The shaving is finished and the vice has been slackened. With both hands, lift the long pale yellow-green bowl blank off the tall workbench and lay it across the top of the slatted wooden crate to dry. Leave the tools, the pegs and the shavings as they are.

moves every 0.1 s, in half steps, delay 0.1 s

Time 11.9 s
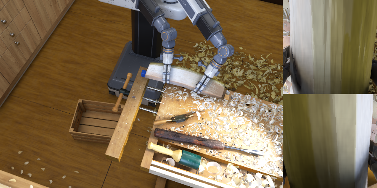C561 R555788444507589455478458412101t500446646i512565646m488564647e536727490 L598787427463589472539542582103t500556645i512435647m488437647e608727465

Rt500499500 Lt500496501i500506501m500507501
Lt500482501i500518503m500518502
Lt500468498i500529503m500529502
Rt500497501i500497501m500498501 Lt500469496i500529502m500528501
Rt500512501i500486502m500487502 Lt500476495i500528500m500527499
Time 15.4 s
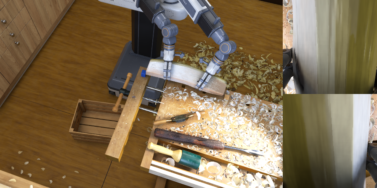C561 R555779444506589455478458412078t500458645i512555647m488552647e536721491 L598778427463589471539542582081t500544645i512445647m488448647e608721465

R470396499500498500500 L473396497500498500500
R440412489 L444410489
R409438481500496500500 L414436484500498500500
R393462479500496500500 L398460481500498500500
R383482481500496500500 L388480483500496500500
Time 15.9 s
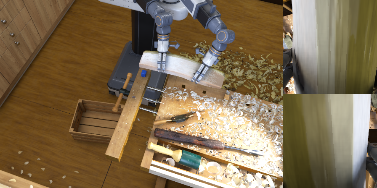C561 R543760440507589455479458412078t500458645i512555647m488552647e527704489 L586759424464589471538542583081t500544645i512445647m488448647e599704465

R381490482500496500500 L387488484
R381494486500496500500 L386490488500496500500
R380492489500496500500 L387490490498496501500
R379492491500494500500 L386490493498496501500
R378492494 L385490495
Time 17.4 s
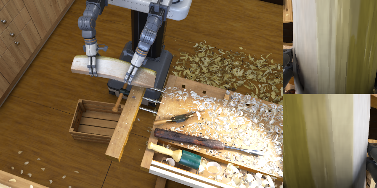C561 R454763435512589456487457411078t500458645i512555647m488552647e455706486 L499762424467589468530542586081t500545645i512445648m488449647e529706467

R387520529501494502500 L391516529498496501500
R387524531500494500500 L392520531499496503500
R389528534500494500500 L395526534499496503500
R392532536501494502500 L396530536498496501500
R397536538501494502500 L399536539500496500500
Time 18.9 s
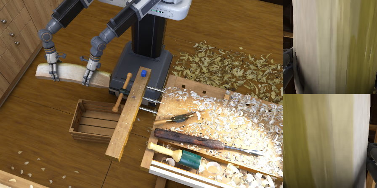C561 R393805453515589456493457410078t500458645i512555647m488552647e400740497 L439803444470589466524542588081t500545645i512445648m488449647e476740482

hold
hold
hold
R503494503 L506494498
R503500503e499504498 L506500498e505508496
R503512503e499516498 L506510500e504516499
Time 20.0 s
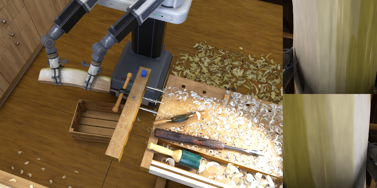C561 R393817453514589457493457410078t500458645i512555647m488552647e400751497 L439816444470589466524542588081t500545645i512445648m488449647e475751481

R503534503e499538498 L506532500e504538499
R501528504e499532498 L504526499e501534497
R501530504e499534498 L504530499e501538497
R501532504e499536498 L504532500e501538497
R503534503e499538498 L504534500e504540499
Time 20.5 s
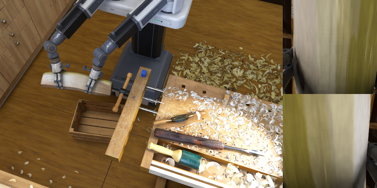C561 R393828453514589457493457410078t500458645i512555647m488552647e400762497 L439827444470589466524542588081t500545645i512445648m488449647e475762481

R503530503e499534498 L504528500e504536499
R503528503e499534498 L504528499e504536499
R501532504e499536498 L504530499e501538497
R501538504e499542498 L504536499e501542497
R503536503e499540498 L504534500i500521501m500520500e504540499
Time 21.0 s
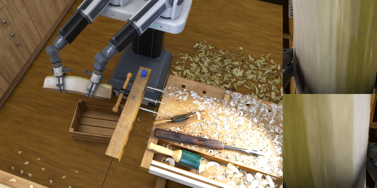C561 R393839453514589457493457410078t500458645i512555647m488552647e400775497 L439838445470589466524542588081t500545645i512445648m488449647e475775481

R503532503e499536498 L506530500e504536499
R503532503e499536498 L506530498e504538499
R501528504e499532496 L504528499e501534497
R501530504e499536498 L504530499e502536499
R501532504e499536498 L504530500e504538499
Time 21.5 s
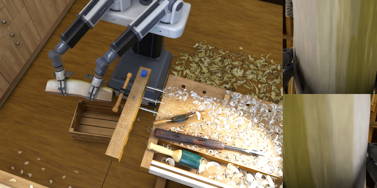C561 R394848453514589457493457410078t500458645i512555647m488552647e400783497 L439847445470589466524542588081t500545645i512445648m488449647e475783481

R501534504e499538496 L504532499e504538499
R501530504e499534496 L504530499e504536499
R503526503e499530496 L504526499e504532499
R503524503e499530496 L504522499e504530499
R503526503e499532496 L504524499e504532499
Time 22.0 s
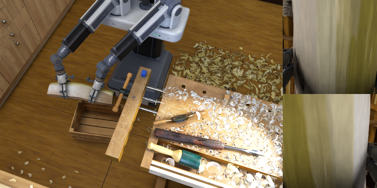C561 R394859453514589457493457410078t500458645i512555647m488552647e400795497 L439858445470589466524542588081t500545645i512445648m488449647e475794481

R501524504e499530498 L504522499e504532499
R501516502e499522496 L504514499e504522499
R501504502 L504502499
hold
hold
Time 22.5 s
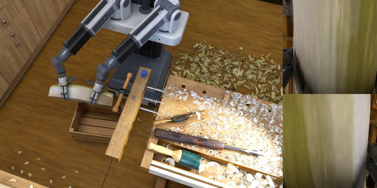C561 R394864453514589457493457410078t500458645i512555647m488552647e400800497 L439863445470589466524542588081t500545645i512445648m488449647e475800481

R503496503e499500498 L504494499e504502499
R503502503t500525496i500475499e499508498 L504502499e504508499
R501512504e499516498 L504510499e502518499
R501522504e499526498 L504520499e504528499
R501532504e499536498 L504530499e502536499
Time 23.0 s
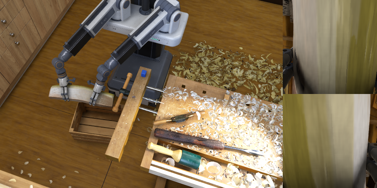C561 R394868453514589457493457410078t500458645i512555647m488552647e400804497 L439867445470589466524542588081t500545645i512445648m488449647e475803481

R503542503e499544496 L504540499e504544499
R503540503e499542496 L504538499e503542497
R503538503e499542496 L504536499e504540499
R501530504e497536499 L504530499e504536499
R501528504e497534497 L504528499e504534499
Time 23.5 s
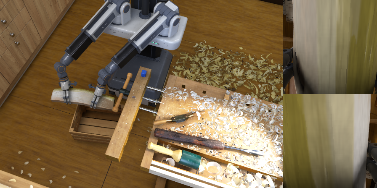C561 R394878453514589457493457410078t500458645i512555647m488552647e400813497 L439877445470589466524542588081t500545645i512445648m488449647e475813481

R501534502e499538496 L504532499e502540499
R503538501e499544496 L504536499e504542499
R501536502e499540498 L504534499e502542499
R501532504e499536498 L504530499e502538499
R501534504e499538498 L504532499e504540499
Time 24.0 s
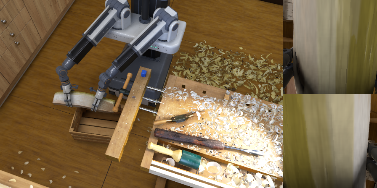C561 R394890453514589457493457410078t500458645i512555647m488552647e400826497 L439889445470589466524542588081t500545645i512445648m488449647e475825481

R501534504e499538498 L504534499e502540499
R501528504e499534498 L504528499e504534499
R501530504e499536498 L504530499e504536499
R501532502e499538498 L504530499e504538499
R501536502e499540496 L504534499e504540499
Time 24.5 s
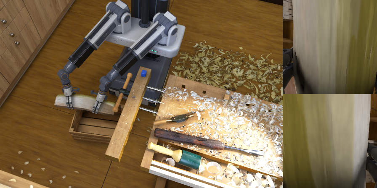C561 R394899453514589457493457410078t500458645i512555647m488552647e400834497 L439898445470589466524542588081t500545645i512445648m488449647e475834481

R501528502e499534498 L504528499e501534497
R503532503e499536498 L504532499e504538499
R501530504e499534498 L504528499e504536499
R501532502e499538498 L504530499e504536499
R501530502e499534498 L504528499e503536497
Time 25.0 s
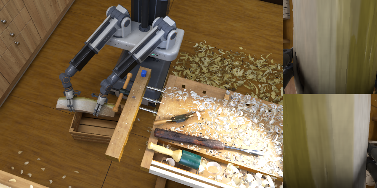C561 R394910453514589457493457410078t500458645i512555647m488552647e400845497 L439909445470589466524542588081t500545645i512445648m488449647e475844481

R501530502e499536498 L504530499e504536499
R501528504e499532498 L504528499e503534497
R501528504e499532498 L504528499e503534497
R501524502e499530498 L504524499e502532499
R501516502e499522498 L504514499e504522499
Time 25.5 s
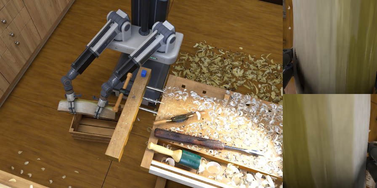C561 R394919453514589457493457410078t500458645i512555647m488552647e400854497 L439918445470589466524542588081t500545645i512445648m488449647e475854481

R501504502e499510498 L504502499e504510499
hold
hold
Lt500473497i500520500
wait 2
R512508498 L512506493
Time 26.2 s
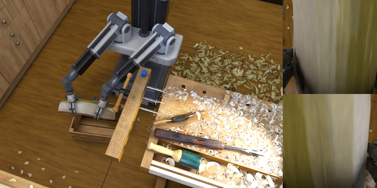C561 R394922453514589457493457410078t500458645i512555647m488552647e400858497 L439921445470589466524542588081t500545645i512445647m488449647e476857481

R523524493 L525522488
R540540487 L540540482
R547548482 L550548479
R554558479 L555558477
R552562480 L553560477
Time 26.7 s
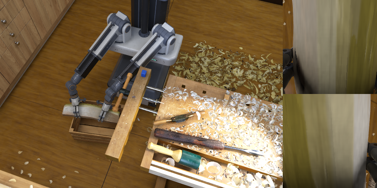C561 R401932450514589457493457410078t500458645i512555647m488552647e405865495 L447930441470589466524542588081t500545645i512446647m488449647e481864479

R538556487 L539556485
R519548495 L521546492
R506534500 L507532497
R503524501 L504522500
R501516504 L504514500
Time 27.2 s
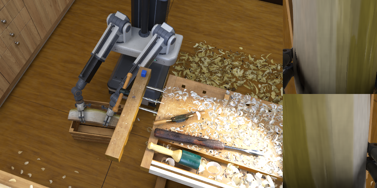C561 R408946447514589457493457410078t500458645i512555647m488552647e411878491 L453945439470589466524542588081t500545645i512446647m488449647e486878476

R501512504 L503510501
R501508502 L502506499
R501506502 L502504499
R501506502 L502504499
R501504504 L503502501
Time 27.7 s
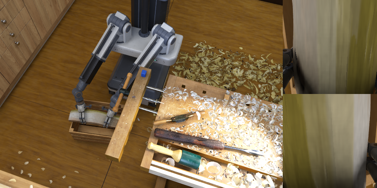C561 R408950447514589457493457410078t500458645i512555647m488552647e411882491 L453949439470589466524542588081t500545645i512446647m488449647e486881476

R501502504 L503500501
R501502504 L503502501
R501502504 L502502499t500472497
hold
hold
R501492502500500500500 L501492502500500500500
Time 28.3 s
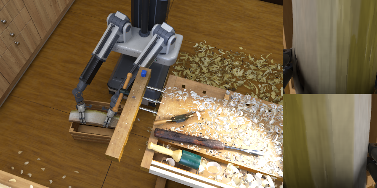C561 R408951447514589456493456410077t500459645i512555646m488552647e411883491 L453950439469588465524543587081t500545645i512445647m488449647e486882476

hold
hold
hold
R501490502500500500500 L501490502
hold
hold
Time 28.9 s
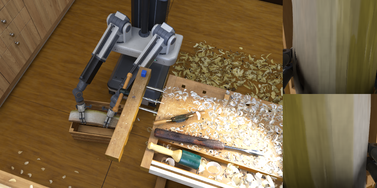C561 R408951447514588455493456411078t500458645i512555646m488552647e411883492 L453949439470588465524543587081t500545646i512445647m488449647e486882476

hold
R500496500t500517499i500483501m500485501 L500496500t500481499i500514501m500514501
Rt500505500i500495501m500496501 Lt500494500i500504501m500504501
Rt500499500i500501500m500501500 Lt500501500i500499500m500499500
Rt500499500i500502500m500502500 Lt500502500i500498500m500498500
Rt500498500i500503500m500502500 Lt500502500i500497500m500498500
Rt500496500i500503500m500503500 Lt500504500i500496500m500496500
Rt500482501i500512500m500513500 Lt500516501i500487500m500486500
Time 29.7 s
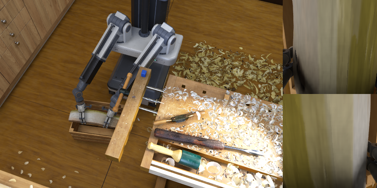C561 R408951447514588455493456411086t500454645i512559646m488556647e411883492 L453949439469588465524543587089t500550646i512442647m488445647e486882476

Rt500466498i500517500m500518500 Lt500528498i500486500m500479499
Rt500474499i500513500 Lt500521499i500488499m500484499
Rt500488499m500508499 Lt500510499
Rt500498500 Lt500502500
Rt500501501i500499500
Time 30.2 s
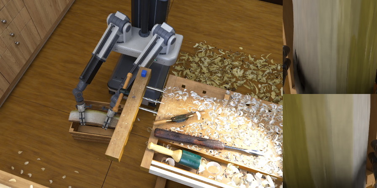C561 R408951447514588455493456411126t500424645i512575646m488574647e411883492 L453949439469588465524543587126t500575645i512427647m488425646e486882476

Lm500501500
hold
R500496500 L503496501
R500490504504496500500 L505488502503500501500
R495478510 L510476505
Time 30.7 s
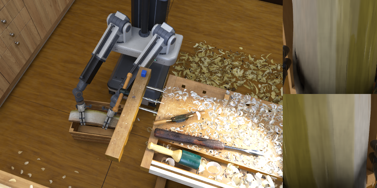C561 R408950448514589456494456410126t500424645i512574646m488574646e411882492 L454949439469589465524542587126t500575645i512426647m488426646e487881476

R492454518t500501500 L517452511
R490430525 L522430517
R488406530 L526408524
R485394534 L527396526
R485386534 L527388526
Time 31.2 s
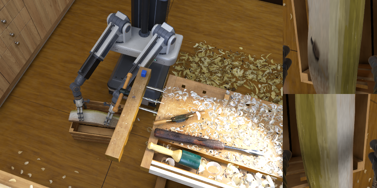C561 R405932454514589457495457410126t500425645i512574646m488574646e409867498 L459931444469589466524542588126t500575645i512426647m488426646e493865481

R486384531 L526386524
R487390528 L525390520
R490400523 L521400515
R494424517 L515424511
R495448510 L509450507
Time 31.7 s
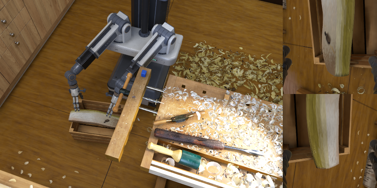C561 R402908460515589457495457410126t500425645i512574646m488574646e408848504 L464907448469589466524542588126t500575645i512426646m488426646e499847487

R498474505 L503476503
L501490502
hold
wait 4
R504498499 L502498499
hold
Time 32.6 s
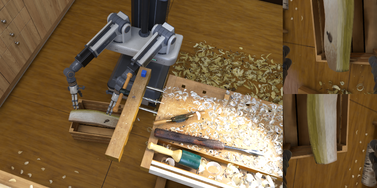C561 R401904461515589457495457410126t500425645i512574646m488574646e408843505 L465903449469589466524542588126t500575645i512426646m488426646e500842488

L502498499
hold
hold
hold
hold
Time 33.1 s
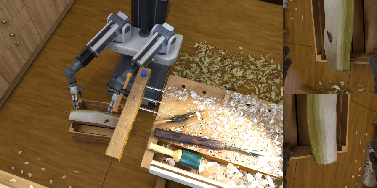C561 R402904461515589457495457410126t500425645i512574646m488574646e408843505 L465903449469589466524542588126t500575645i512426646m488426646e500842488

hold
hold
hold
hold
hold
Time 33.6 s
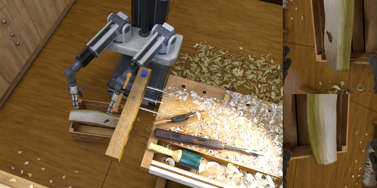C561 R402904461515589457495457410126t500425645i512574646m488574646e408843505 L465903449469589466524542588126t500575645i512426646m488426646e500842488

done
